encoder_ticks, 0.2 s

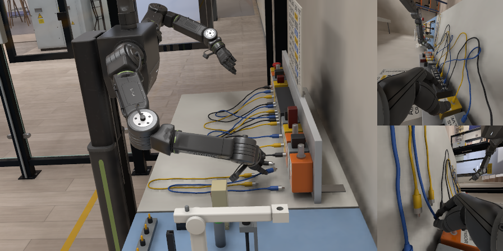R joints 28 59 -32 69 -61 73 38, 515 -376 36, 59 26 -77, -37 93 3, 0, tips 11 33 105, 18 46 106, 6 36 59, -8 34 53, -17 33 47. L joints 33 103 -54 122 141 -27 -120, 423 330 172, 64 -3 -77, 1 100 -3, 19, tips 13 -18 105, 13 -61 105, 6 -37 62, -8 -33 55, -18 -33 50. Torso joints 779. Base. Camera 476 -1630 721, -13 92 -38, 99 10 -10
2365,2720,1684,2831,1359,2874,2475,0,11,33,105,18,46,106,6,36,59,-8,34,53,-17,33,47,2422,3215,1438,3441,3656,1741,687,19,13,-18,105,13,-61,105,6,-37,62,-8,-33,55,-18,-33,50,779,0,0,2048

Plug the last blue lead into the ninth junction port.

2382,2769,1683,2933,1374,2875,2552,0,13,43,102,16,35,102,6,36,56,-8,34,51,-17,33,46,2422,3214,1439,3440,3656,1740,688,19,13,-18,105,13,-61,105,6,-37,62,-8,-33,55,-17,-33,50,779,0,0,2048
